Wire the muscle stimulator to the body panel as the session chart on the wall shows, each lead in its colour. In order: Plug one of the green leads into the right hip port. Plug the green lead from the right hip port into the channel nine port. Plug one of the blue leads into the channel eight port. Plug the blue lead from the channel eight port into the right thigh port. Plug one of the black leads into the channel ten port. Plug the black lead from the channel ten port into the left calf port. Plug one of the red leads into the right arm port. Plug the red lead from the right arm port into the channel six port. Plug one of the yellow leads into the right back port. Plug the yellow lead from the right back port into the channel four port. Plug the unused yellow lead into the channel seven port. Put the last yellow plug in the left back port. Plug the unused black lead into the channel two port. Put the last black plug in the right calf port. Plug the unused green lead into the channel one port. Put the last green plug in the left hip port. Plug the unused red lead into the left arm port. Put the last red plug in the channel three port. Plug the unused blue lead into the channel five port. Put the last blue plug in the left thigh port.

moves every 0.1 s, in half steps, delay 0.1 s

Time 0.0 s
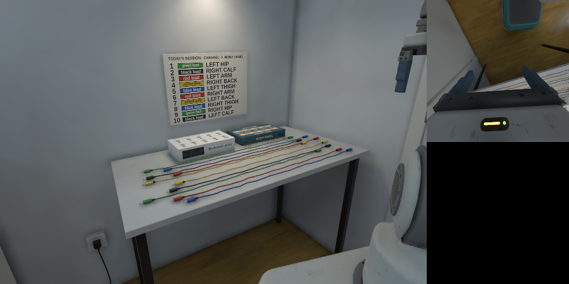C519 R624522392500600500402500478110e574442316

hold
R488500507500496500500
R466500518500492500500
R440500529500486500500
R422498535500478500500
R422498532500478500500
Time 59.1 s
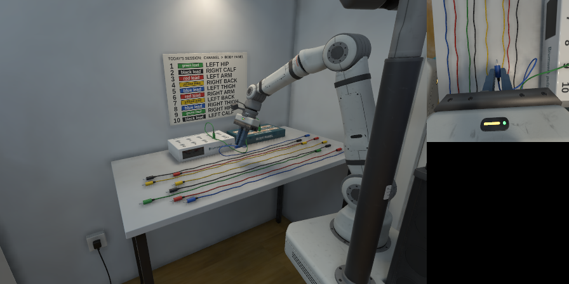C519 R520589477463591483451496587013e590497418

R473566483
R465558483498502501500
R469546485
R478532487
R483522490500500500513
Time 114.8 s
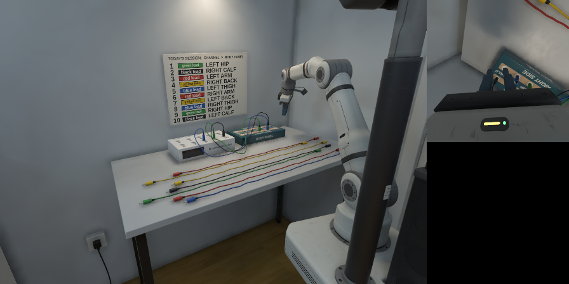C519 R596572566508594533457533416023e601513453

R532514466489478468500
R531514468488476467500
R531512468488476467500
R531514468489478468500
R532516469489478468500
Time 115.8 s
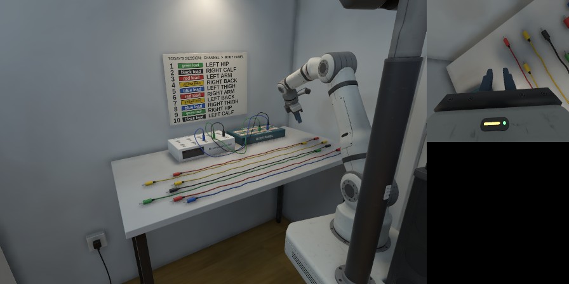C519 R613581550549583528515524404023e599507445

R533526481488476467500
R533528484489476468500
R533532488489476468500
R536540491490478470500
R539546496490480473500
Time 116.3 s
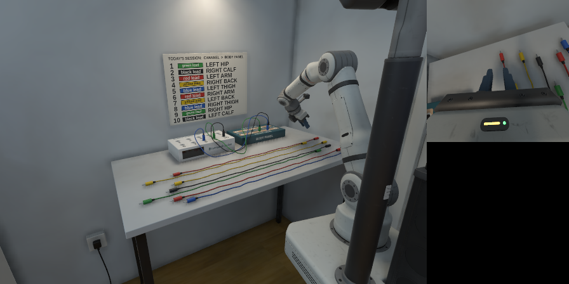C519 R621588546563571532537509407023e599507445

R537546500493486480500
R528540504
R515524504499498496500
R508512501
R503502500
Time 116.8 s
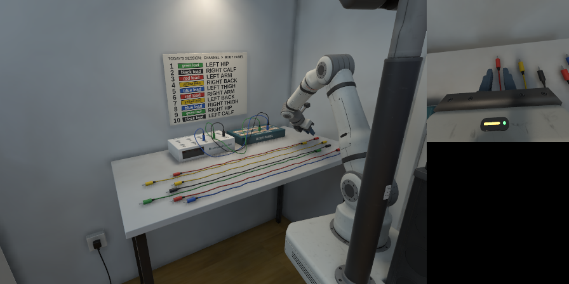C519 R628598547568564535545500411023e600510449

hold
hold
hold
R519510509500498500500
R536522518
R545534521500498500500
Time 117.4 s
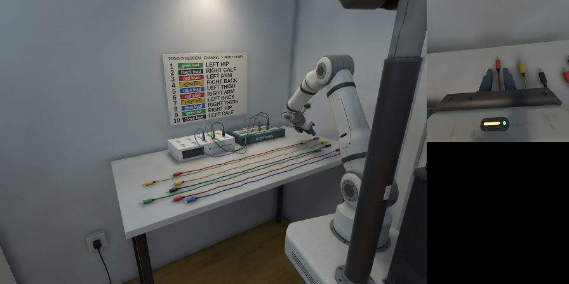C519 R631600548568564535546500411023e601511451

R537536520500498500500
R528530514
R519524509
R510512503
R503504500
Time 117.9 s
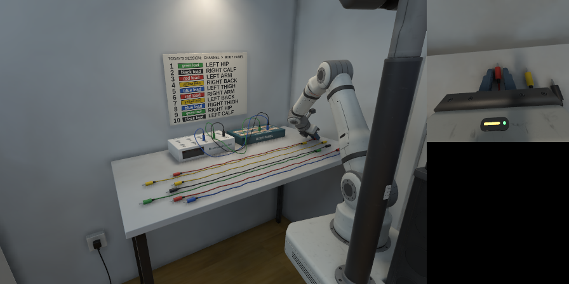C519 R638606552568564536547500411023e604514455

hold
R501502502500500500477
hold
hold
hold
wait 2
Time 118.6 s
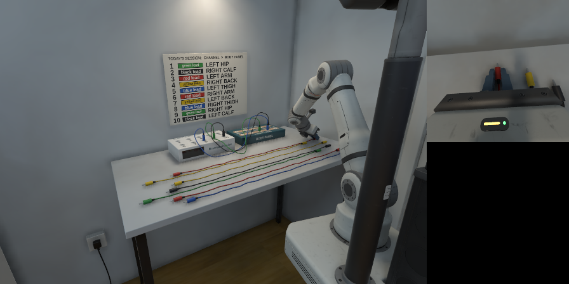C519 R638606552568564536547500412013e604514455

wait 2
R488478497
R472456493501504504500
R448434486505510514500
R430436479508516524500
R423444477508520529500
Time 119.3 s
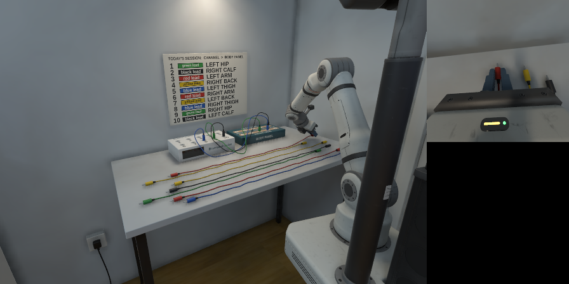C519 R631597550566567534543505410013e601510449

R431456476509524533500
R436466477509526533500
R436468477509524533500
R435470478511524532500
R436472477512524533500
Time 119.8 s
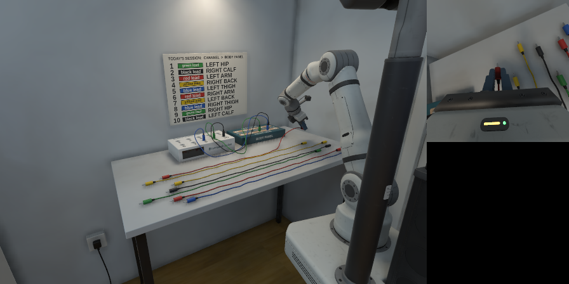C519 R612586544550582529517523404013e599505441

R437474474511524532500
R437472474509524533500
R438472476509524533500
R438472476510524535500
R437474474511524532500
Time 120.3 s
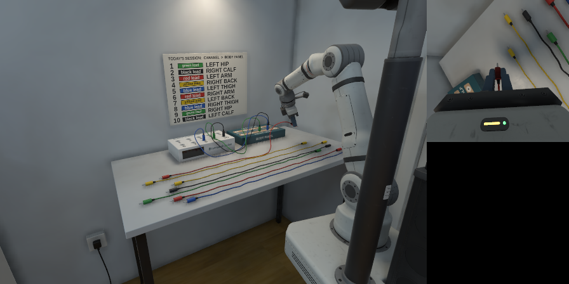C519 R598580538533590528492532406013e598501433

R438474473511524532500
R440474475511524532500
R441472474510524535500
R440474472509524533500
R441474474509524533500
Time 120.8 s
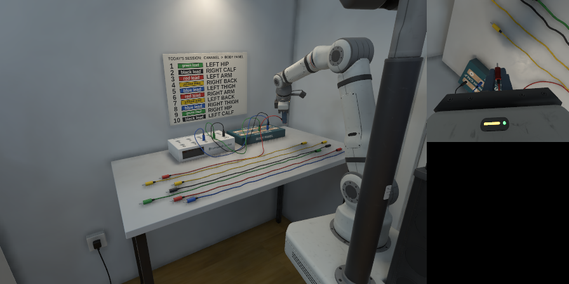C519 R582574531513594532463534414013e599498424

R441474474511522532500
R441474474512522533500
R438474476512524533500
R437478482509524533500
R436480490509524533500
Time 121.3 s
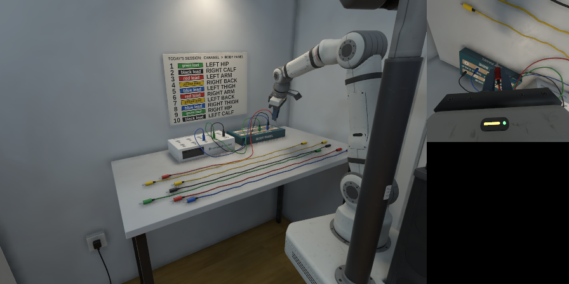C519 R567567525494591540437528427013e600495414

R437482499511524532500
R435484510512524533500
R438490520511522532500
R440494534511522532500
R441496545511522532500
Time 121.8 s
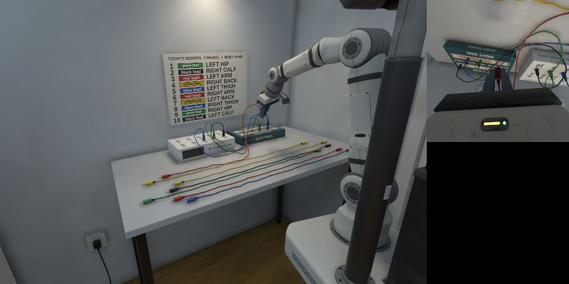C519 R551564527479584550418513444013e599495414

R441500558510520527500
R442504567508516521500
R450506561505508514500
R464504546
R482500523501500502500
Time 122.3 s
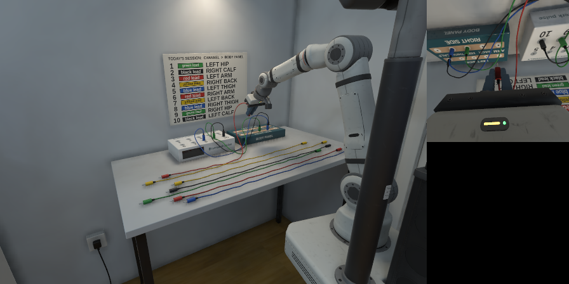C519 R537564541471576558410500456013e593499425

hold
hold
hold
R500500500
hold
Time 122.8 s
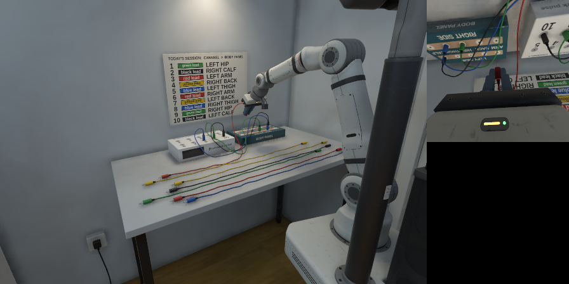C519 R536564543471576559410500456013e592499426

hold
R501510522
R502526543
R502562540
R501588519
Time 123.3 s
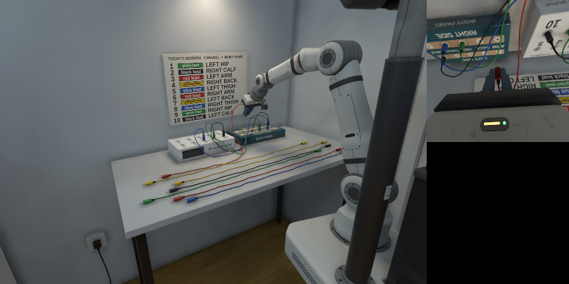C519 R536568548471576558410500456013e590502432

R501592502
R500582500
R500560500
R502540499
R502520499
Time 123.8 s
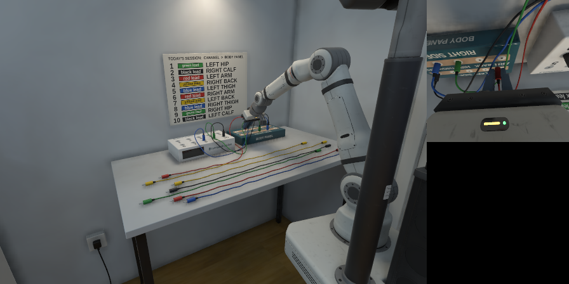C519 R536588549471576559410500456013e588505438

R500510500
R496504501
R492502503
R486500505
R480500507
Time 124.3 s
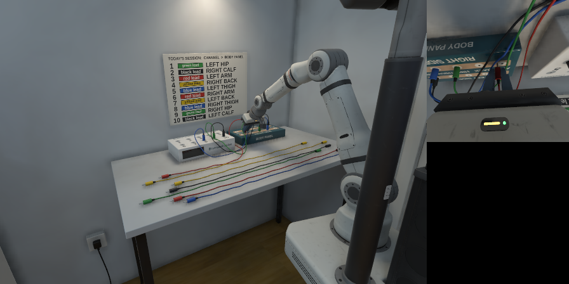C519 R535590549471576559410500456013e587506439

R478500507
R478500507
R478500507
R477500509
R477500509
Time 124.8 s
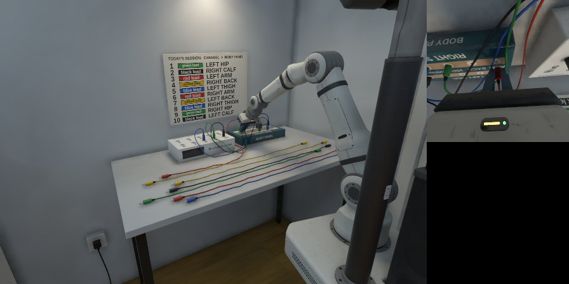C519 R530590551471576559410500456013e584507441

R482500506
R494498499
R511496492
R523492488
R528492487
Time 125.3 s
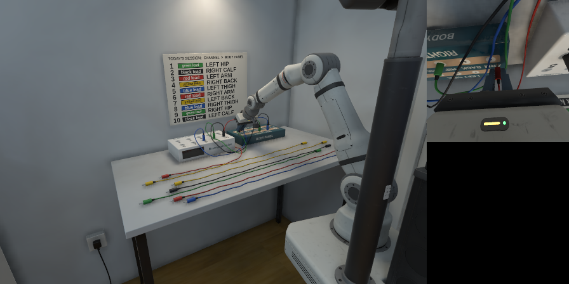C519 R529589551471576559410500456013e585507440

R522494489
R512496493
hold
hold
hold
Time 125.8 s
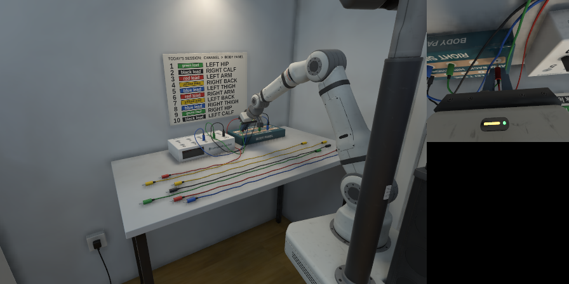C519 R532588549471576559410500456013e586506438

hold
hold
R502504499
R502508499
R502510499
R500510500
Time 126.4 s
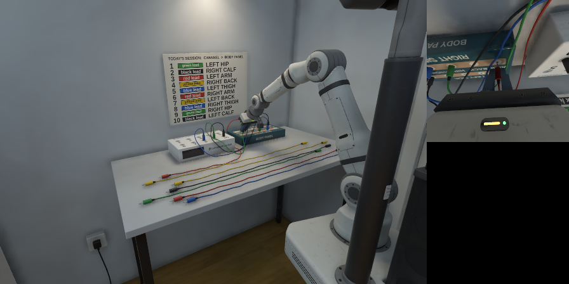C519 R532589549471576559410500456013e586506439

R500510500
R500510500
hold
hold
hold
R502516499
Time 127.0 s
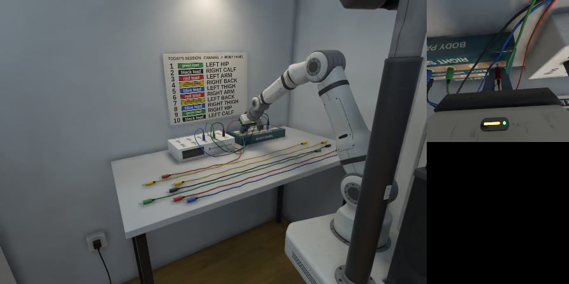C519 R532591549471575559410500456013e586506439

R502526499
R502534499
R502534499
R500532500
hold
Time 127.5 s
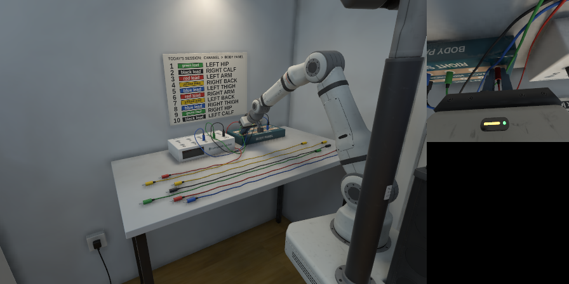C519 R532593549470574560410500456013e586507440

R500516497
R500506497
R500500497
R500496497
hold
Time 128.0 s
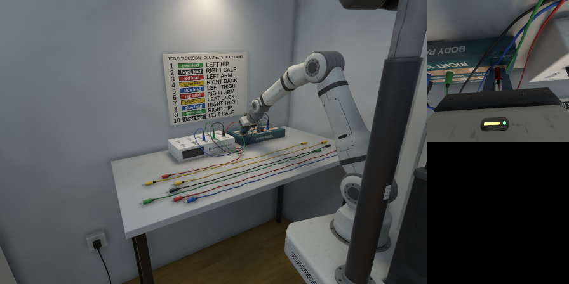C519 R532593549471575559410500456013e586507440

hold
hold
R500498500500500500500
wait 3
R502498499500500500511
hold
hold
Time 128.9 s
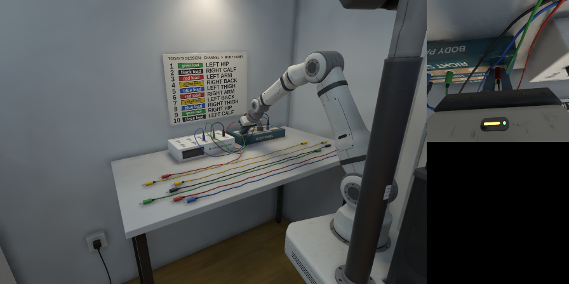C519 R532593549471576559410500456015e586507440

hold
hold
hold
R505478486
R512454472
R522428452497502500500
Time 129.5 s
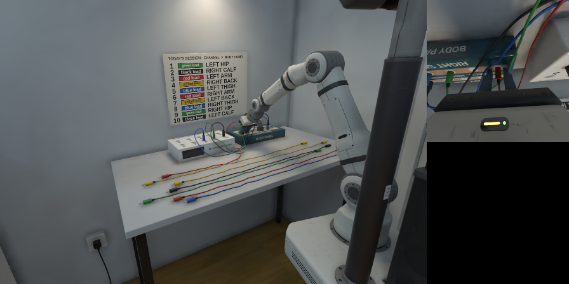C519 R534589547471575559410500456024e587504436

R527422438491506501500
R524422428484512505500
R514430421476518508500
R496450424470522510500
R479466427468522511500
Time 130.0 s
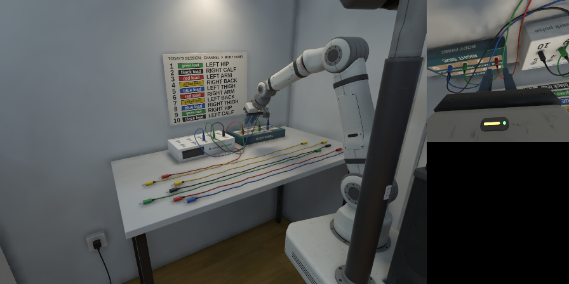C519 R538571529474582550406490467024e594497420

R462482431467522512500
R450492435465522510500
R442502441465524510500
R437510447467524509500
R435512448468522511500
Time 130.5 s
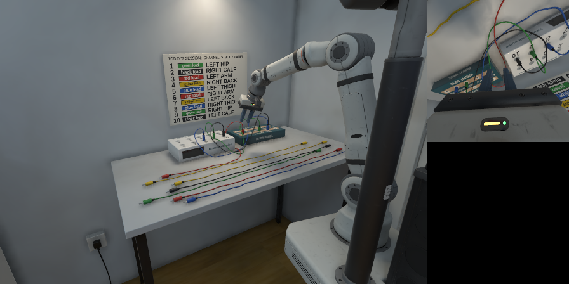C519 R527569515474591533403476489024e591497419

R435514448468522511500
R435512448468522511500
R435514448468522511500
R435512448468522511500
R436512450468522511500
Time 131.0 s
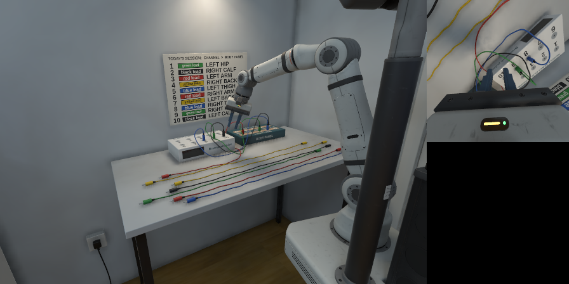C519 R511573501470595513406469516024e585500422

R435512448468522511500
R435512448468522514500
R435510448468524514500
R438510449468524511500
R438512449468522511500
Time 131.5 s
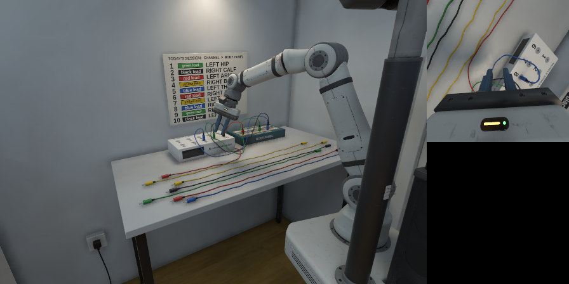C519 R495576488462592494416468543024e578502425

R436512450468522511500
R436512450468522511500
R435512448468522511500
R437512447469522512500
R436514450469522512500
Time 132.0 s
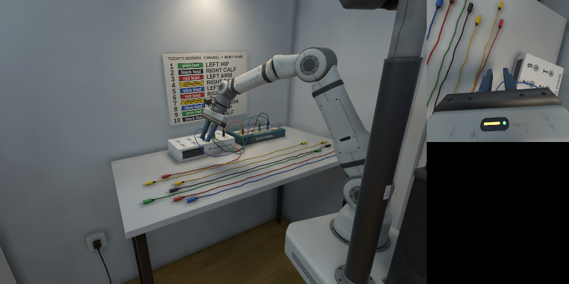C519 R479579475451584478429476566024e572505427

R437518452468522511500
R437522452468524511500
R437530452468524511500
R435536451469522512500
R434550454473518510500
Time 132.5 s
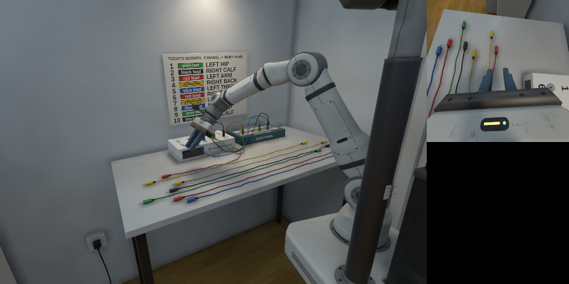C519 R463585463439572467446491583024e565508428

R435560458479516508500
R450556469
R469542481495504504500
R483522490
R492512496
